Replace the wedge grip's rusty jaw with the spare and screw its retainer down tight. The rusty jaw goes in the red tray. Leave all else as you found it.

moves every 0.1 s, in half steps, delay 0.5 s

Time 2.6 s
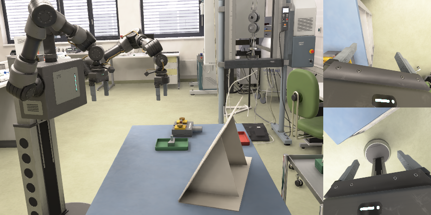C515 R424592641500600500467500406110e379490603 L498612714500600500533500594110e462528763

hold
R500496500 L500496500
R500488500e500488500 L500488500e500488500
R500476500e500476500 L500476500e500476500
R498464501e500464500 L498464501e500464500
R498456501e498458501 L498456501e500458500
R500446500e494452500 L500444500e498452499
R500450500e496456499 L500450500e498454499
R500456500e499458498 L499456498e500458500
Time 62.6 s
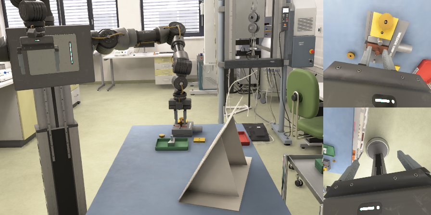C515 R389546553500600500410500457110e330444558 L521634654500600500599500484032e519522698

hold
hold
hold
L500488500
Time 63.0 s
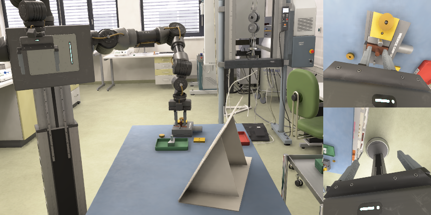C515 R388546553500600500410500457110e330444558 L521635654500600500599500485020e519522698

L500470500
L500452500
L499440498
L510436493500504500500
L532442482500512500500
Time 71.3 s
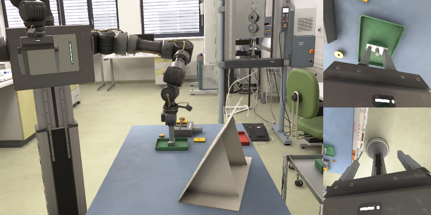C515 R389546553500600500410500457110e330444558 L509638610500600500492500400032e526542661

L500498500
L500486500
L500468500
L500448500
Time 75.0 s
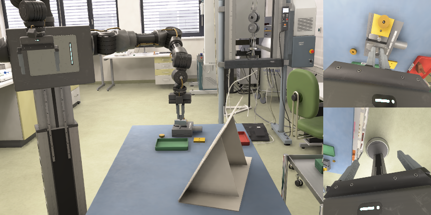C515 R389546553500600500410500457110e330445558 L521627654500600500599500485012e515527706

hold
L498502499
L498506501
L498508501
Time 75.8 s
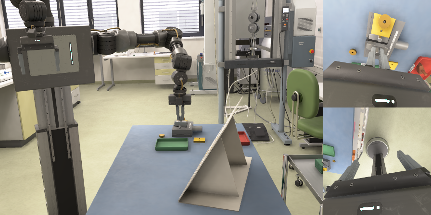C515 R389546553500600500410500457110e330445558 L521628654500600500599500485011e515527706

L498508499
L498508501
L500510500
L500510500
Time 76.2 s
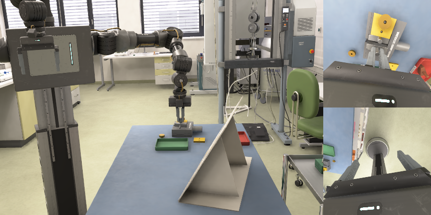C515 R389546553500600500410500457110e330445558 L521631654500600500599500485011e516527705

L498510501
L498506501
hold
hold
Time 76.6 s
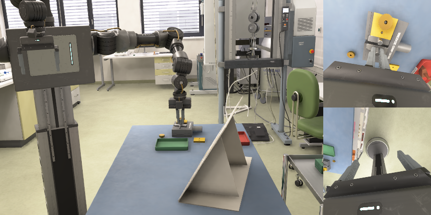C515 R389546553500600500410500457110e330445558 L521633654500600500599500485011e516528704

L500500500500500500517
hold
hold
hold
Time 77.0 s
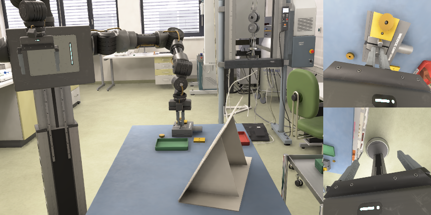C515 R389546553500600500410500457110e330445558 L521635654500600500599500485011e517528703

L498490501
L498468501
L511460482500500500511
L532466453
L549480427500500500514
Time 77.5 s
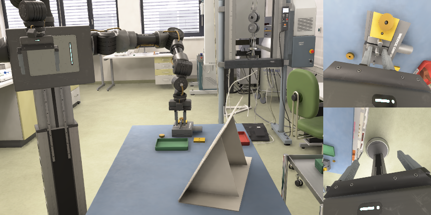C515 R389546553500600500410500457110e330445558 L521635654500600500599500485028e517528703

L559492411
L564500406500502500513e535512408
L563504410e532510405
L553516426502502499504e524508412
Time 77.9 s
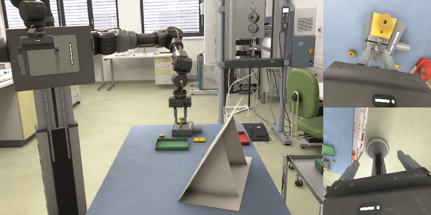C515 R388546553500600500410500457110e330445558 L523629652500600500599500485039e517528702

L537536447
L519544471499500498500
L508538491
L501524502
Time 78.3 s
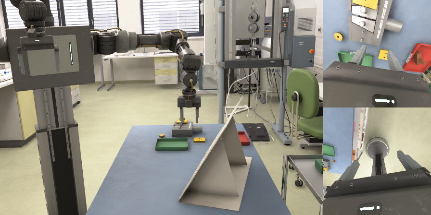C515 R389546553500600500410500457110e330444558 L533628636500600500599500485066e522530689

L499510502
hold
hold
L499512498
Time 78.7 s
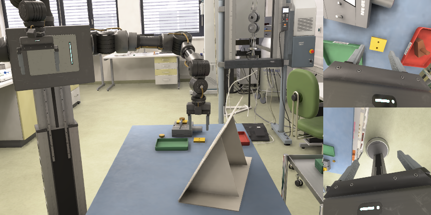C515 R389546552500600500410500457110e330444558 L542635624500600500599501484070e526534673

L499526498
L498536501
L500536500
L500528500
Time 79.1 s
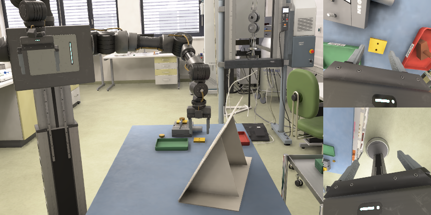C515 R389546553500600500410500457110e330444558 L542637624500600500599500484070e526534673

L500518500
hold
L498502501
hold
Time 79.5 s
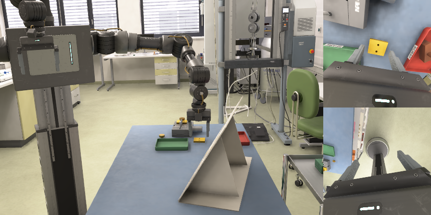C515 R389546553500600500410500457110e330444558 L542642624500600500599500484070e526537670

L500500500500500500460
L500500500500500500460
L500500500500500500460
L500500500500500500460
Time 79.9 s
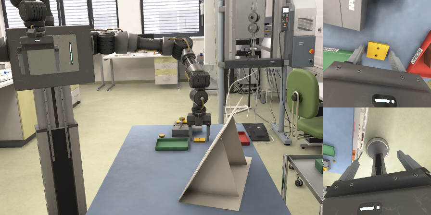C515 R389546553500600500410500457110e330444558 L542646624500600500599500484070e526538669

L500500500500500500490
L500500500500500500490
L500488500500500500490
L500468500
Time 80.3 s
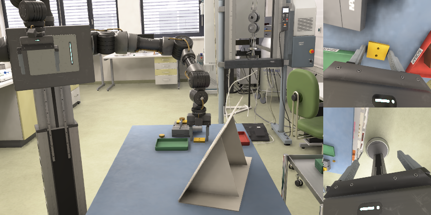C515 R389546553500600500410500457110e330444558 L542646624500600500599500484054e526538669

L498442501
L495416504
L479416519
L453442545
L434472566
